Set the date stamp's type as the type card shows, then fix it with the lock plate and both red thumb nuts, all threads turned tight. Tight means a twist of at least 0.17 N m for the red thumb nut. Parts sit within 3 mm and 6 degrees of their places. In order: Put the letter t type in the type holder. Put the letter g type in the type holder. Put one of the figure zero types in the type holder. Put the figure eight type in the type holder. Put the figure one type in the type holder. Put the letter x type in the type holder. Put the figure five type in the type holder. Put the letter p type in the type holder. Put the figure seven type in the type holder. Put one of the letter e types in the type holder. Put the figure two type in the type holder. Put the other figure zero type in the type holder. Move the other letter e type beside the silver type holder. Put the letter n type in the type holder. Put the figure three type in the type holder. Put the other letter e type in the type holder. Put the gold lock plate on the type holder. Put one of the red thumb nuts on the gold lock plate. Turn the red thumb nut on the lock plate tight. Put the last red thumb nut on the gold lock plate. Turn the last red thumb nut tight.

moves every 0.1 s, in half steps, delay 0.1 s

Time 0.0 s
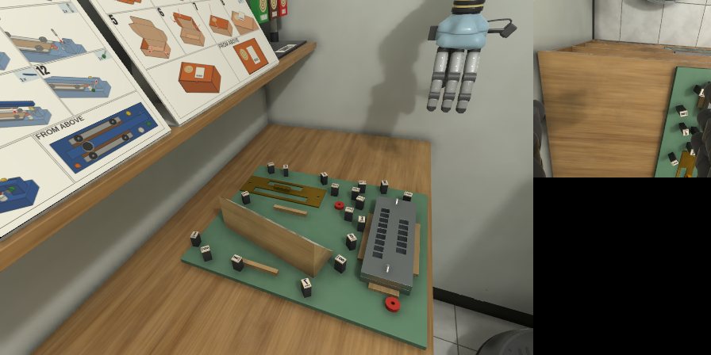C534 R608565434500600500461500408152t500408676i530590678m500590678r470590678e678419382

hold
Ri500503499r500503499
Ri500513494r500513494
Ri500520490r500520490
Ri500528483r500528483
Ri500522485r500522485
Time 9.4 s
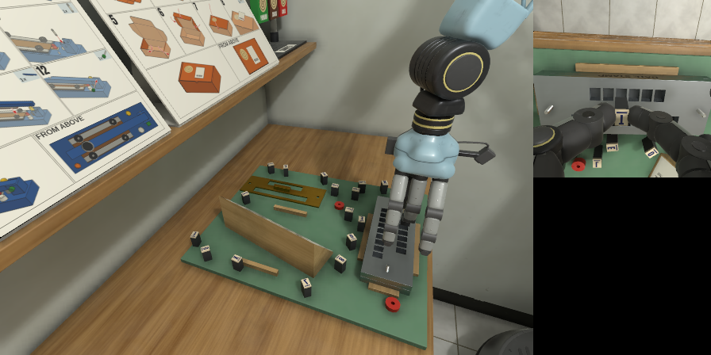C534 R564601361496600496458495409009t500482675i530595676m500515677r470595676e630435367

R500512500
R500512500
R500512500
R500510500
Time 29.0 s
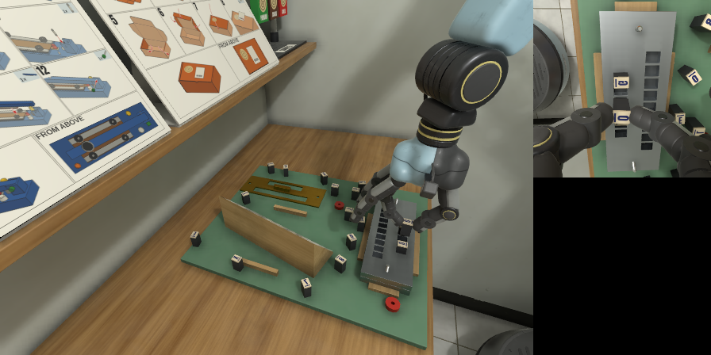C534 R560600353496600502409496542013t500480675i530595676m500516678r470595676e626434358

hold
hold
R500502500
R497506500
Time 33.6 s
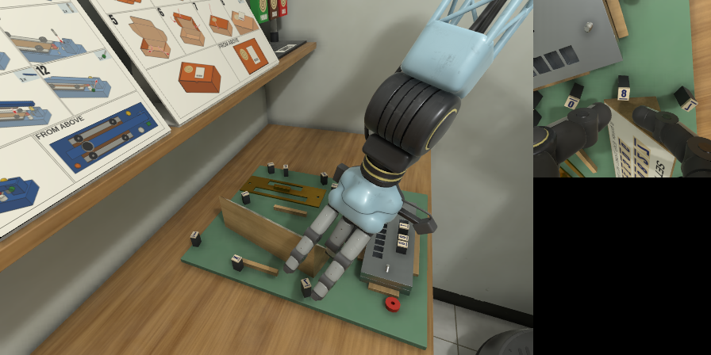C534 R527606345480597514430496429021t500477675i530624657m500521678r470624657e611449355

hold
hold
hold
R503512500498502501500
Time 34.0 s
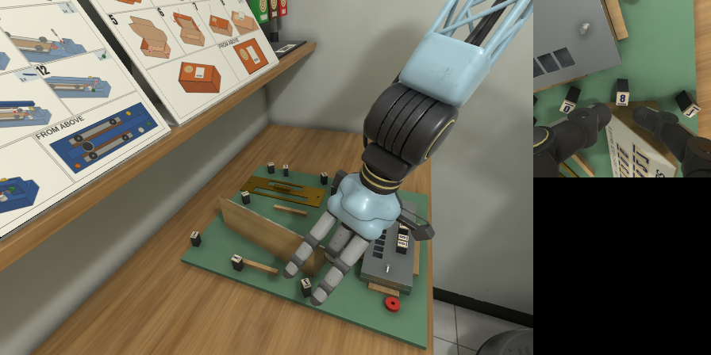C534 R527607345480597514429496429021t500477675i530625657m500521678r470625657e610449354

R502524499498504501500
R502530499500504500500
R500526497
R502520499
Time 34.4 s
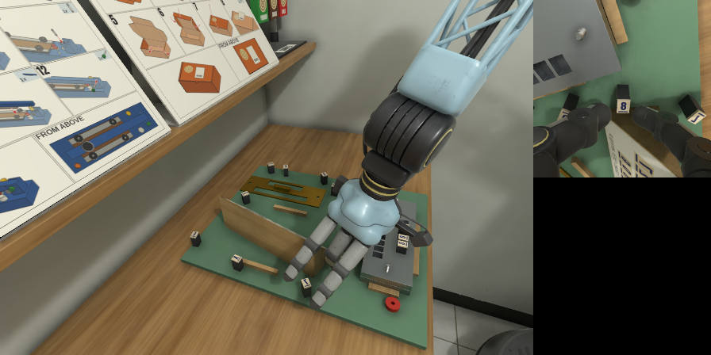C534 R528612345480597514428495431021t500477675i530625657m500521678r470625657e608451352

R501514502
hold
R500502500
hold
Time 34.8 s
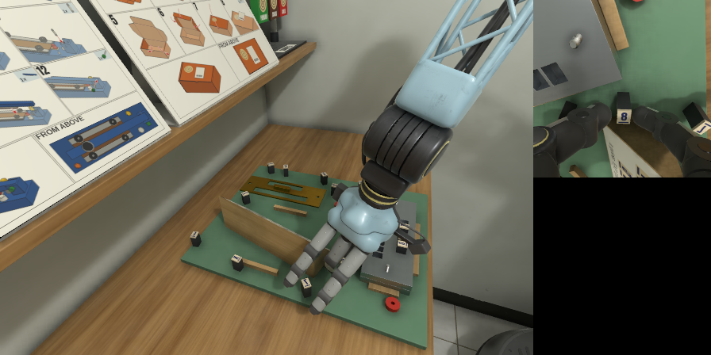C534 R528614345480597514428495431021t500477675i530625657m500521678r470625657e607453352

hold
Rt500503500m500497500
Rt500504500m500496500
Rm500496500
Rt500504500m500495500
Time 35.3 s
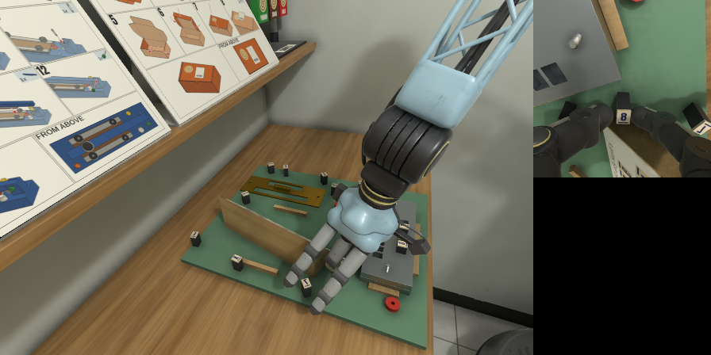C534 R528614345480597514428495431015t500480675i530625657m500518678r470625657e607453352

Rt500504500m500495500
Rt500504500m500495500
Rt500501499i500499501m500497498r500499501
Rt500504498i500496503m500492496r500494505
Rt500506497i500493506m500489495r500493506
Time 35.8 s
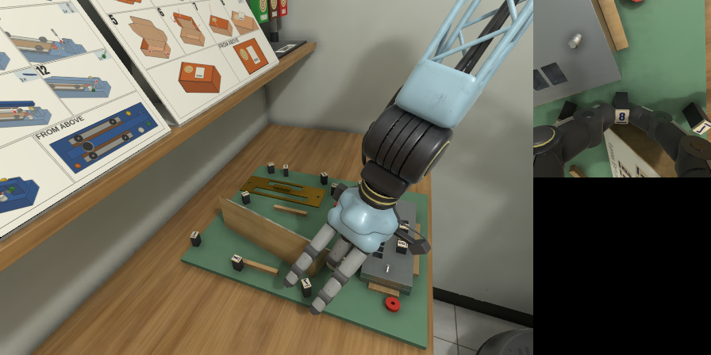C534 R528614345480597514428495431011t500481676i530624657m500515678r470624657e607453352

Ri500493506r500492506
R500492500t500507497i500492506r500492506
R500478500t500507498i500492506r500492506
R503454500498508501500i500492506r500492505
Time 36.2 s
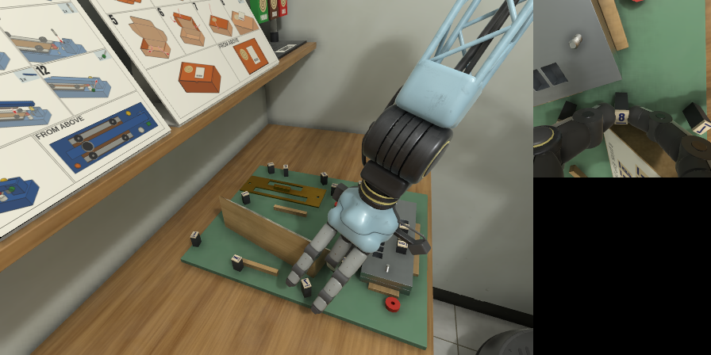C534 R528613345480597514428495431009t500482675i530615665m500515677r470615665e607451352

R508428504495522504500i500492505r500492505
R513416507491544507500i500492505r500492505
R519424511486570508500r500492505
R524450512482588509500i500494503r500492505e534458481
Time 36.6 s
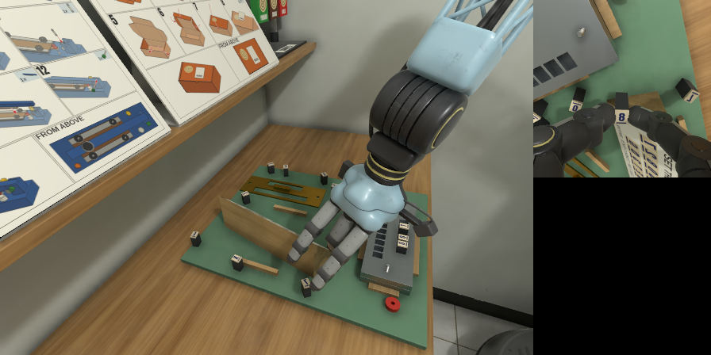C534 R530599346479597514415489448009t500482675i530606671m500515677r470605671e616441350

R525476513480596510500r500492504e521472478
R527494515479600509500i500495502
R529500515479602506500i500495502
R528500514481602502500i500495502r500498501
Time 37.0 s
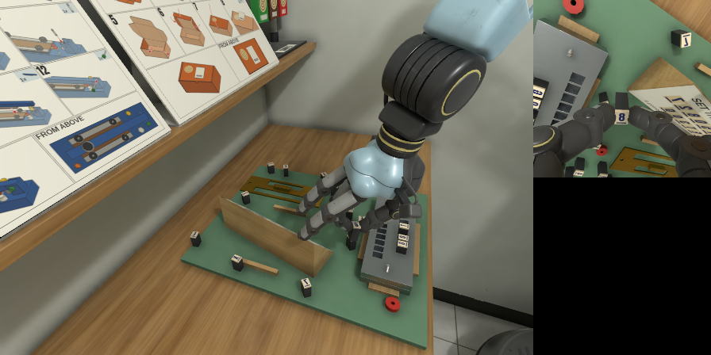C534 R534594348482597513402481507009t500482675i530600674m500515677r470597675e619437347

R527498515482602499500
R525498516481602495500
R526500518483604491500e494506502
R527504515488604484500e484512499
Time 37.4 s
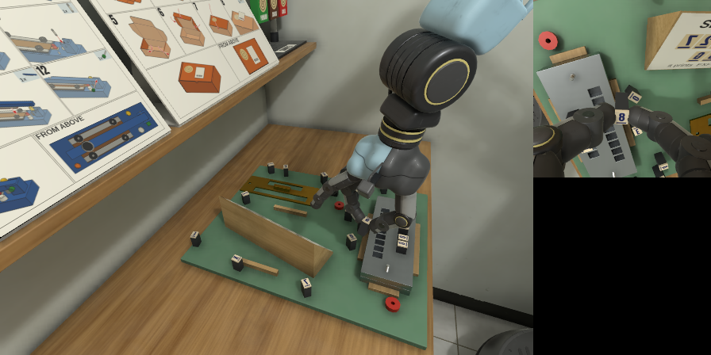C534 R540594351491599510433487573009t500482675i530596676m500515677r470595676e619436344

R524508514491604479500e476522496
R524520514493600475500
R522536516495594471500
R518540514499576473500
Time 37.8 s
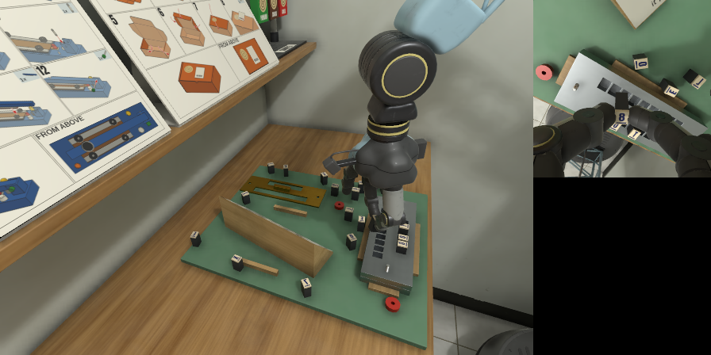C534 R546597354512599500508499600009t500482675i530596676m500515677r470595676e612443343

R511534507501552479500
R507520502501528489500
R504508502501510494500
hold
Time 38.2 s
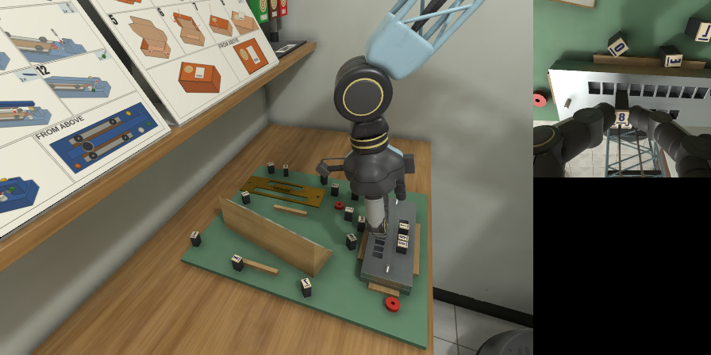C534 R549603355524597494540496592009t500482675i530595676m500515677r470595676e607449343

R500500500
hold
R501502502500500503500
R498506501
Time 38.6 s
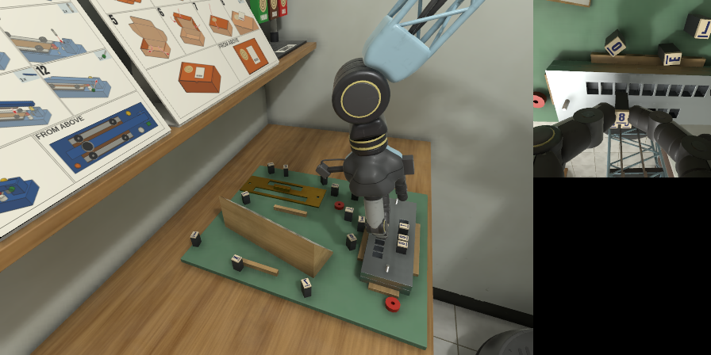C534 R549603356524597494540495591009t500482675i530595676m500515677r470595676e607449343

R498508501500502503500
R500510500
R501512502
R500512500
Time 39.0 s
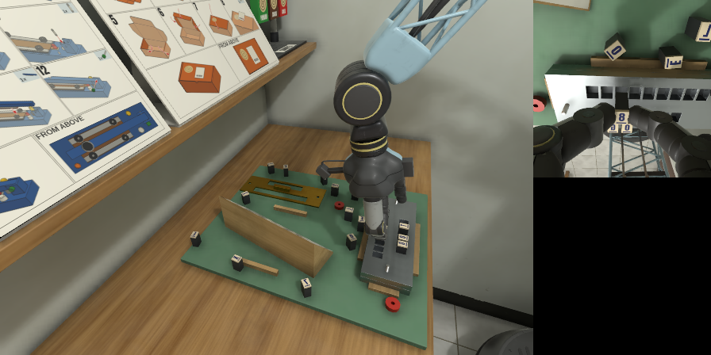C534 R549605356523597494541496591009t500482675i530595676m500515677r470595676e606450343

R500512500
R502512499
R502512499
R500510500
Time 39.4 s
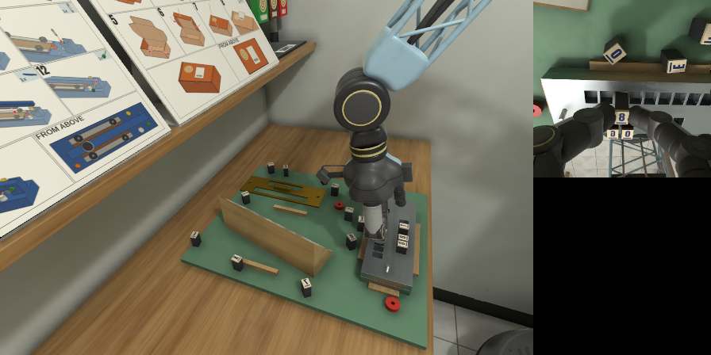C534 R549607356523597494541496591009t500482675i530595676m500515677r470595676e605451343

R498510501
R500510500
R500510500
hold
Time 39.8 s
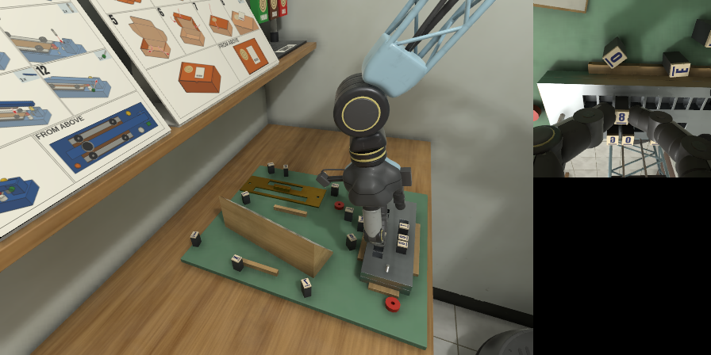C534 R549610356523597494541496591009t500482675i530595676m500515677r470595676e604453344

hold
hold
Rt500505498m500493497
Rt500502499m500497499
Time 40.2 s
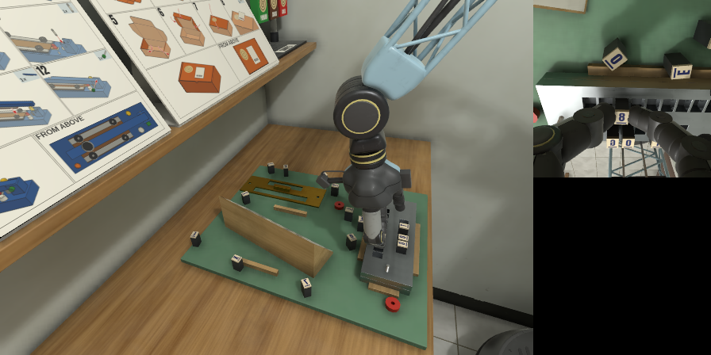C534 R549610356523597494541496591009t500482675i530595676m500515677r470595676e604453344

Rt500499500m500501500
hold
Rt500499500
Rt500499500m500501500
Rt500497500m500503500
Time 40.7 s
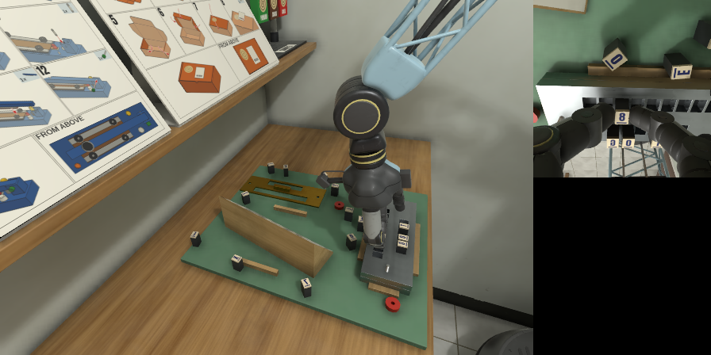C534 R549610356523597494541496591013t500481676i530595676m500517678r470595676e604453344

Rt500496500m500503500
Rt500497500i500505497m500503500r500505497
Ri500515492r500517491
R500496500i500517491r500517491
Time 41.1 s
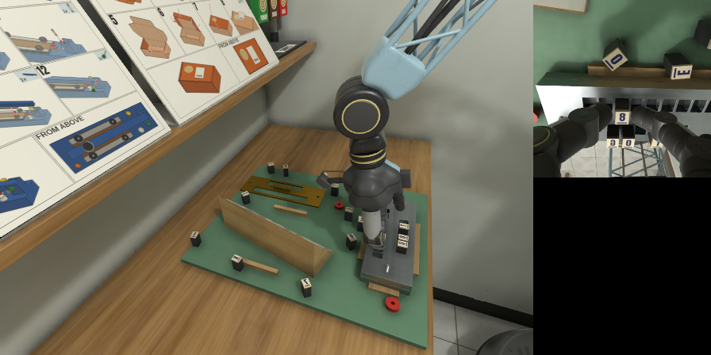C534 R549610356523597494541496591020t500477676i530601673m500520678r470601673e604453344

R500488500i500520487m500501500r500516490
R500476503i500514490r500512491
R493468513498496501500i500511491r500510492
R481468530497492500500r500508493
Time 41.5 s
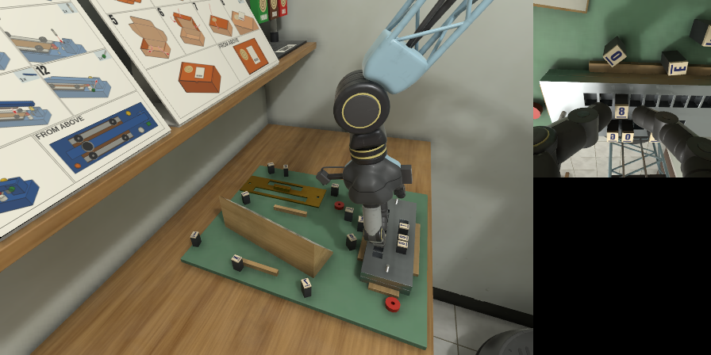C534 R548606357522597494540496591020t500477676i530621660m500521678r470619662e606451344

R461480561496486501500r500505495
R445494586494482502500r500503497
R434500604494476505500i500501499e486548569
R430502612495474509500e488552575
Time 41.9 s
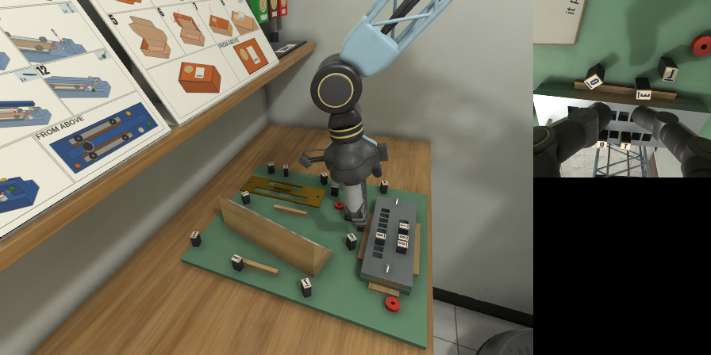C534 R538604372522597493528500596021t500477676i530624657m500521678r470624657e604457353

R428500616495474514500e493552576
R428500616495474519500
R427500615496474524500
R428500616496474528500
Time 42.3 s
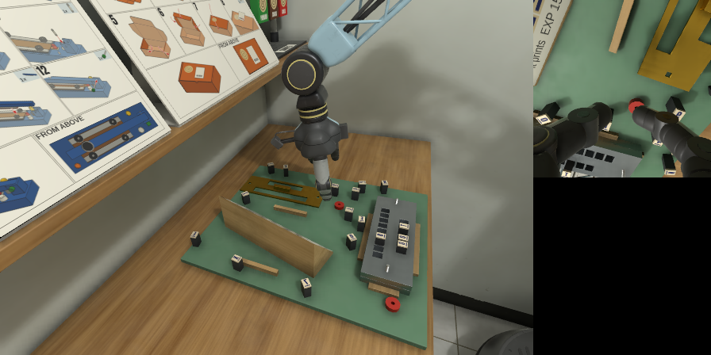C534 R524604393514599493512506599021t500477676i530624657m500521678r470624657e603465365

R430500615496474534500
R430502615498474540500
R430502615500474548500
R430504612502476554500
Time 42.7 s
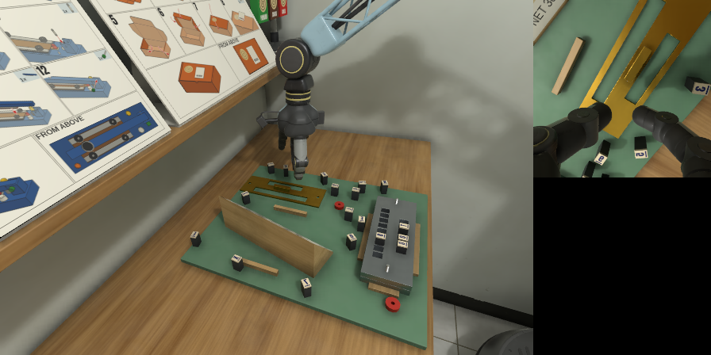C534 R509604416492599491491508599021t500477676i530624657m500521678r470624657e606475381

R437510608503478556500
R444518597503482556500
R458518573504488548500
R473514546503492533500
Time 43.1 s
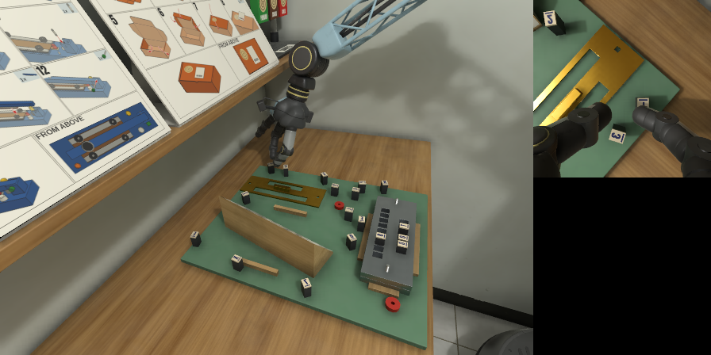C534 R496606437459591489474500597021t500477676i530624657m500521678r470624657e615485401

R486506518502496519500
hold
R499500498
hold
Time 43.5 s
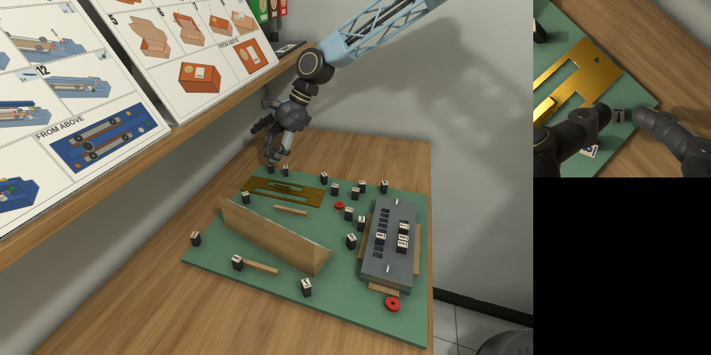C534 R493607442450586489472496596021t500477676i530624657m500521678r470624657e621491409

R499502498
R502514496
R504524495500502500500
R504530495
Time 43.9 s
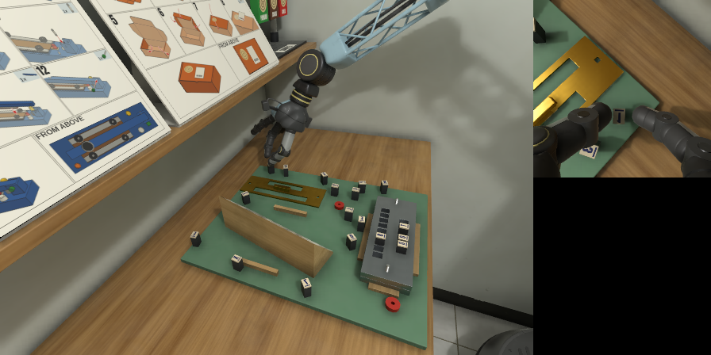C534 R494609441450586489472496596021t500477676i530624657m500521678r470624657e621491409

R500528497
R500522500
R501514502
hold
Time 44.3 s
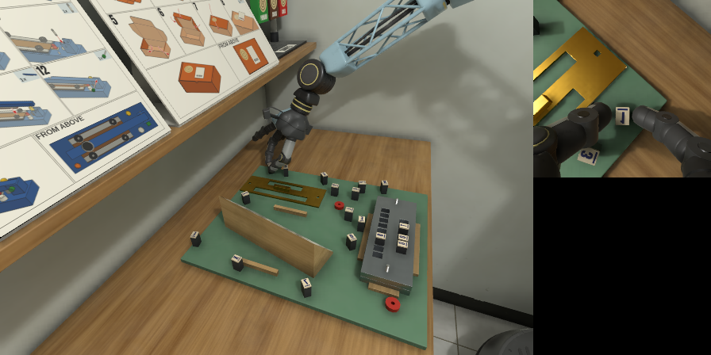C534 R494614441450586489473496596021t500477676i530624657m500521678r470624657e620494410

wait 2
Rt500503500m500497500
Rt500504500m500495500
Rt500504500
Rt500504500m500495500
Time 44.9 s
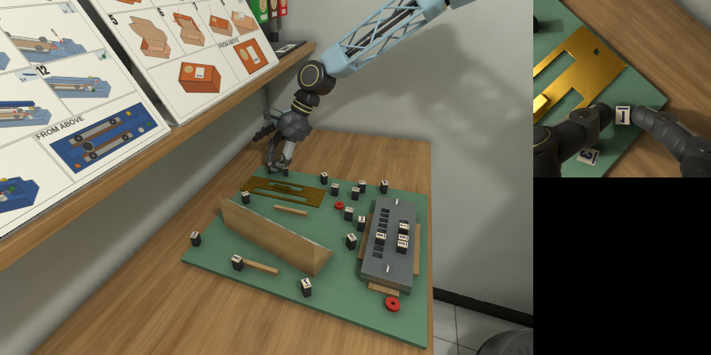C534 R494614441449586489473496596015t500480676i530624657m500518678r470624657e620494410

Rt500504500m500495500
Rt500501500m500499500
Rt500503499i500498502m500495498r500498502
Rt500505498i500494505m500490496r500495505
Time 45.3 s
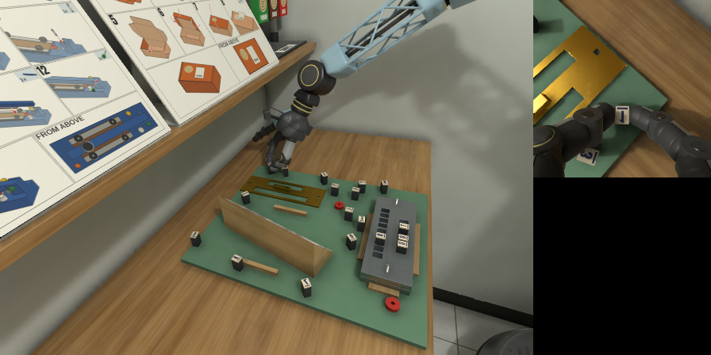C534 R494614441449586489473496596012t500481676i530624657m500516679r470624657e620494410

Rt500507497i500493506m500488495r500493506
Ri500492506m500489495r500492506
R500492500t500508497i500492506m500488495r500492506
R499480498i500492506r500492506
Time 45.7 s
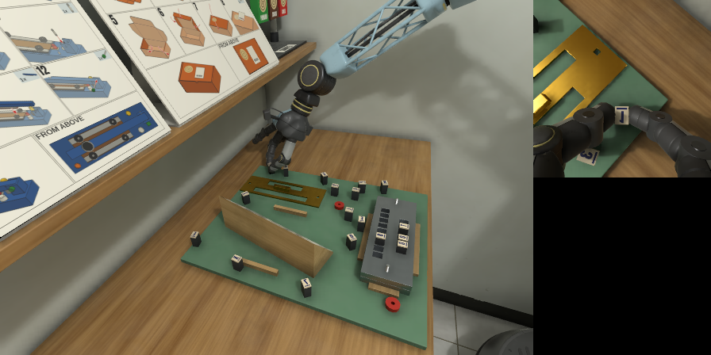C534 R494614441450586489473496596009t500482676i530618662m500515678r470617663e620494410

R505462494504494499500i500492505m500489496r500492505e509470498
R515444481509482495500i500492505r500492505e512450493
R533444461516464488500i500492505r500492505e511438484
R551464435522442480500i500492505r500492505
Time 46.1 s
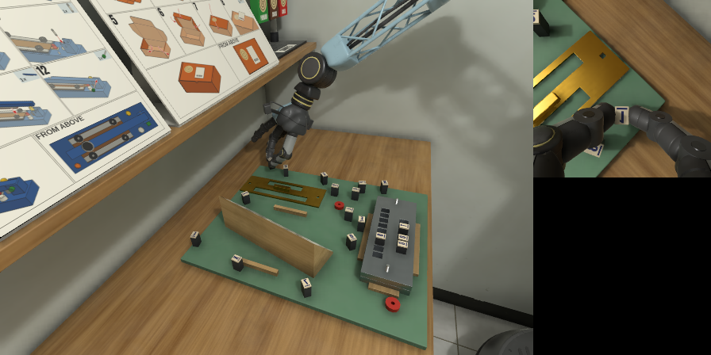C534 R495608439451586489468494595009t500482675i530608669m500515678r470607670e622488409

R565486417524424476500i500492504r500492504
R573494408523414474500i500493504r500495502
R579498406519410475500i500494503r500497501
R579498403513406475500r500496502
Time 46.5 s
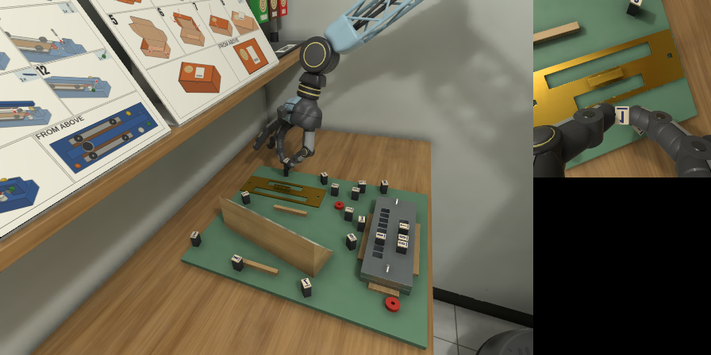C534 R508603424470594485427487567009t500482675i530599674m500515678r470598675e623477404

R578502401506404475500
R576500403500404477500
R576502403493406478500e494504495
R576500403488406479500e492512499
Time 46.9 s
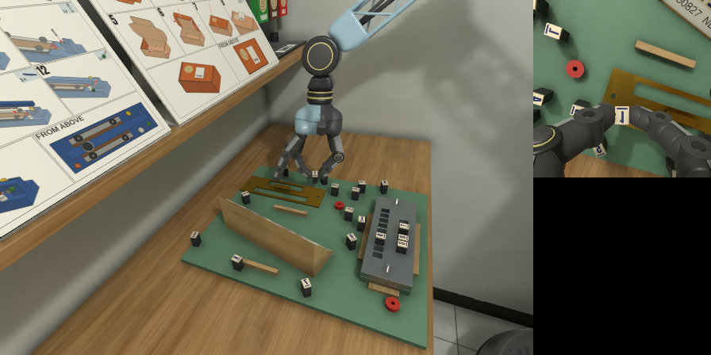C534 R526603402499598480400499498009t500482675i530595676m500515678r470595677e623471401

R578502404481406479500
R578502401474406480500
R574502407470412481500
R568504412467420483500
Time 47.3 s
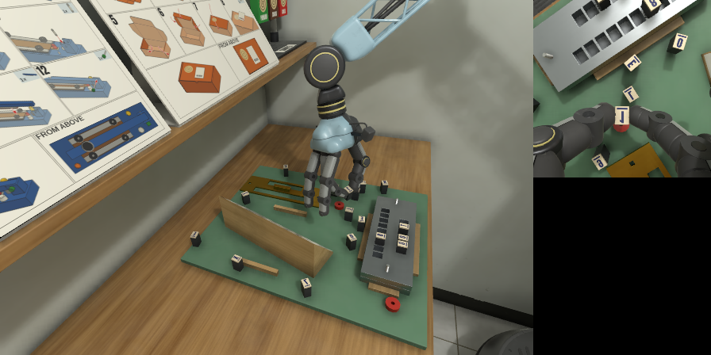C534 R541603385523595477418506444009t500482675i530595676m500515678r470594677e622473401

R558502427469436486500
R542502450477456490500
R524500472487476493500e494520505
R510502487494490495500
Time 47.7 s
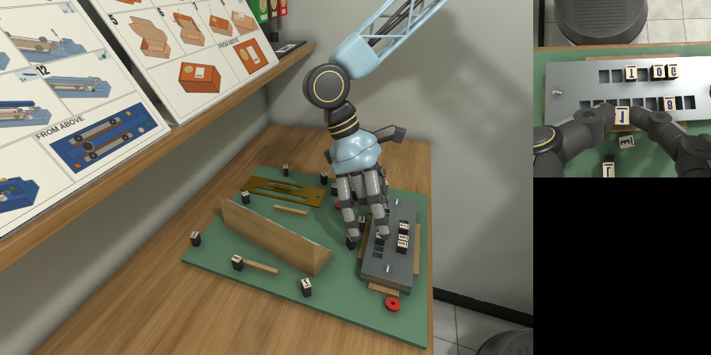C534 R554603370543587475454497411009t500482675i530595676m500515678r470594677e619479402

hold
hold
hold
R500502500
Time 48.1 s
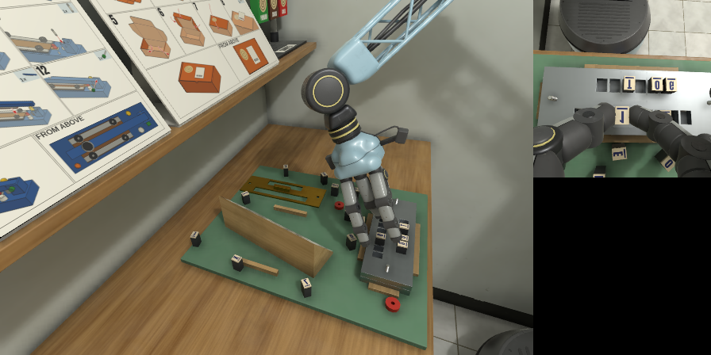C534 R554603369545585474456496410009t500482675i530595676m500515678r470594677e618480402

R497506500
R496508498501500502500
R497510500
R500510500
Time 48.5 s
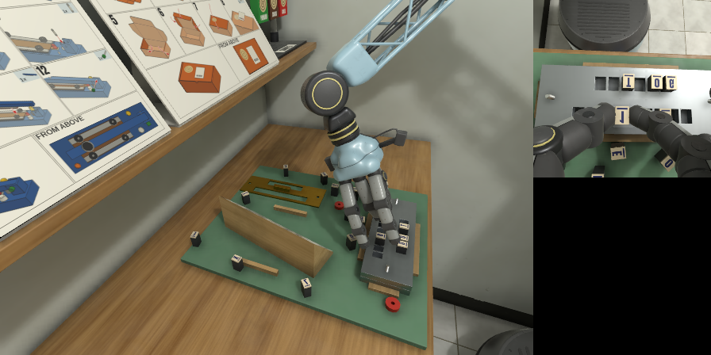C534 R554605368545586475456496410009t500482675i530595676m500515678r470594677e618481402

R501512502
R500510500
R502510499
R502510499
